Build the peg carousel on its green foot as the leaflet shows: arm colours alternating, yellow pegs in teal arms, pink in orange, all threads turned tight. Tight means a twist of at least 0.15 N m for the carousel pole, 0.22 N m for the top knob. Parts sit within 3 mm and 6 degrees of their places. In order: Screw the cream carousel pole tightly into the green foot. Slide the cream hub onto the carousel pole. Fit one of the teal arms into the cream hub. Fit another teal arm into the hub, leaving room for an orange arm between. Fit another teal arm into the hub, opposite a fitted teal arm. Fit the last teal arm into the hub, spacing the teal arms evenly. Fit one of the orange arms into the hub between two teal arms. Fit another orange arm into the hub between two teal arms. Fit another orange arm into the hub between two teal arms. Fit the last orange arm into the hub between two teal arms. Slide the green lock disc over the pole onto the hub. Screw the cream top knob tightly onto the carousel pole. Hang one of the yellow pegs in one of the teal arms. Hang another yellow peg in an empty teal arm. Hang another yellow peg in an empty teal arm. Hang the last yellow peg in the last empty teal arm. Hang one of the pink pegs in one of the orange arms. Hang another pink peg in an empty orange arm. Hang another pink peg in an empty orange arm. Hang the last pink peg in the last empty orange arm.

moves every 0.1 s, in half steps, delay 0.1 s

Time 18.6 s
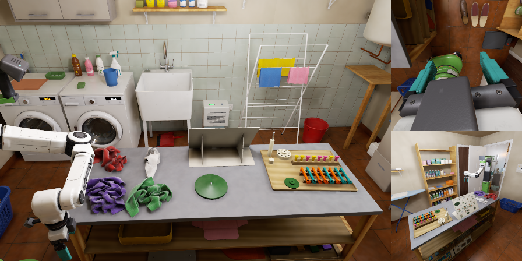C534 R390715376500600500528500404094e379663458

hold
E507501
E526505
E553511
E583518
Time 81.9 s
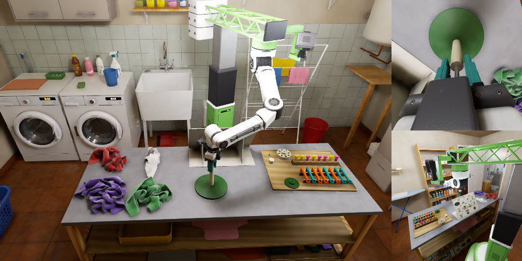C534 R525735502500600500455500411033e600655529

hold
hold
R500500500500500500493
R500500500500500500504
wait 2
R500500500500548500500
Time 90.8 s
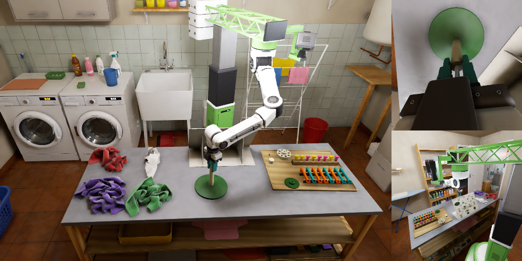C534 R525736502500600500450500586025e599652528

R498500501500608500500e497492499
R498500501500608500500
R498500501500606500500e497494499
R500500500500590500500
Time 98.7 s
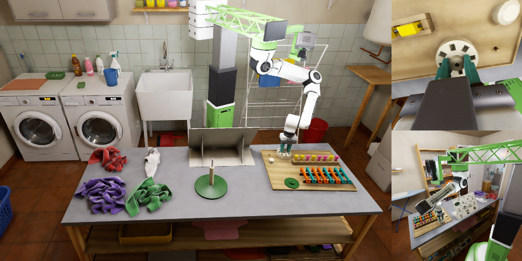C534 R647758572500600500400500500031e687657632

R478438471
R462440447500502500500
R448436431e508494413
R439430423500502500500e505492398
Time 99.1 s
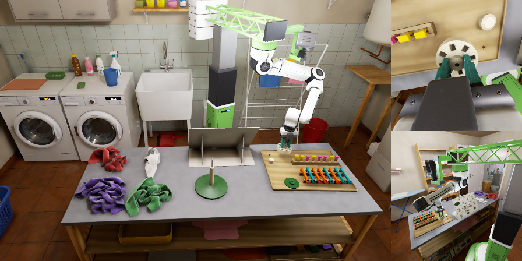C534 R643745566500600500400500501031e689652626

R437424423500504500500e498490396
R437424428500504500500e492486397
R428432427500504500500e485488389
R420446421500504500500e471498379
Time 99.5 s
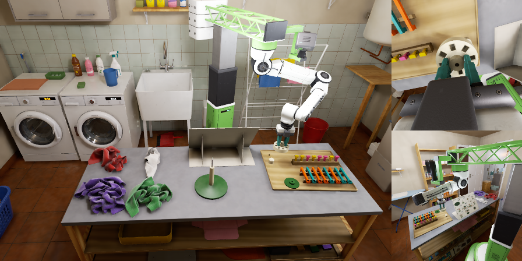C534 R630729550500600500400500503031e689649604

R411458419500504500500e457506373
R406466423498504501500e447502376
R401470427498504501500e439500381
R400472429500504500500e428500387
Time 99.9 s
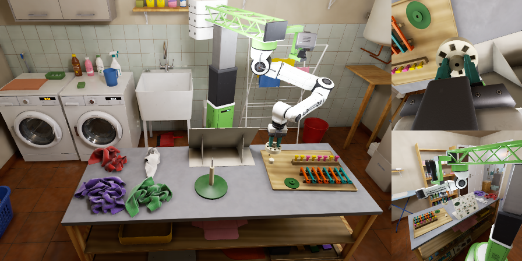C534 R611719533500600500400500506031e680649577

R394476433500504500500e419502394
R390476439498504501500e413494400
R387476444498504501500e410492409
R387474448e405494419
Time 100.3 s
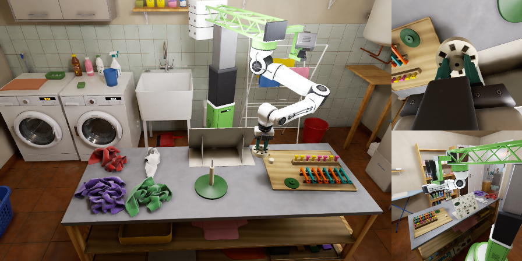C534 R588714519501600500400501509031e663649553

R385476455499504503500e399492428
R382476460498504501500e397486434
R381474465498504501500e391486443
R379474472500504500500e390484451
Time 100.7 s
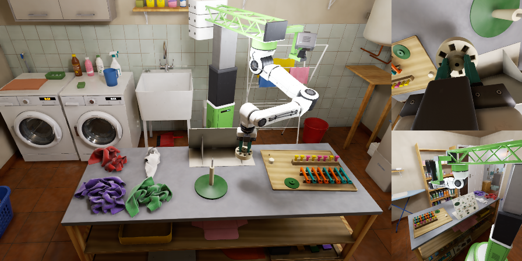C534 R563708508500600500401500512031e641647537

R379478476500504500500e388484460
R383482481e387488469
R397486487498502501500e403492481
R417496491e425496490
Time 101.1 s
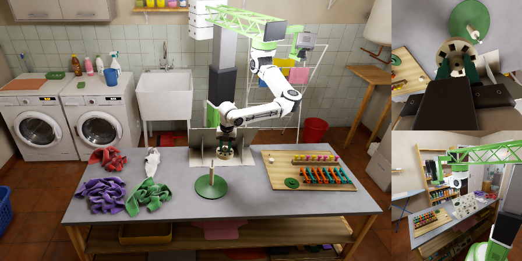C534 R537704503501600501401501514031e616644528

R449512493e453504496
R476520497e475510500
R494516500e492508501
hold
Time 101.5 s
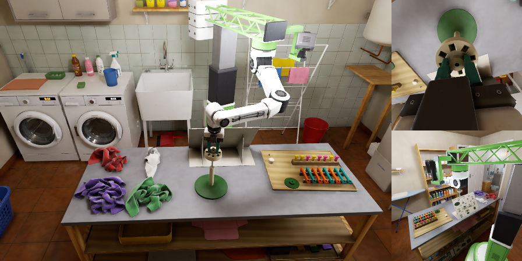C534 R525705502501600500401501515031e603644526

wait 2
R500498500
hold
R500502500
R501506502
R501510502
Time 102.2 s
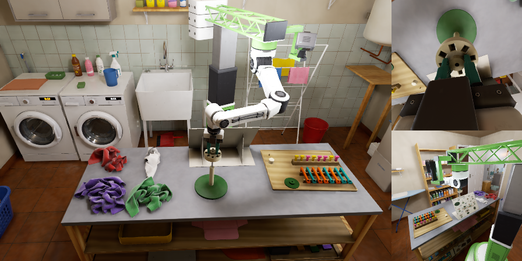C534 R525706502500600500401500515031e603645526

R500510500
R500510500
R500510500
R501510502
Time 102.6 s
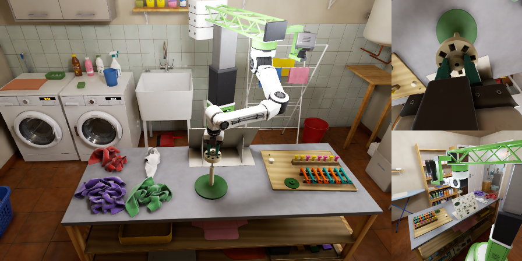C534 R525709502500600500401500515031e603646527

R499508503
R498508501
R500508500
R500510500
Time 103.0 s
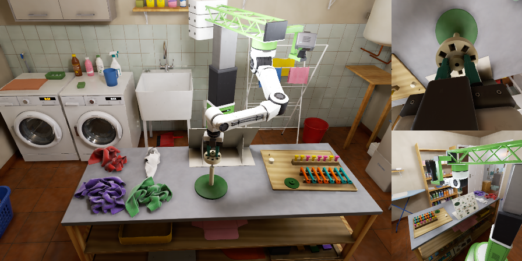C534 R525711502500600500401500515031e603647527

R500510500
R500510500
R500508500
R500508500
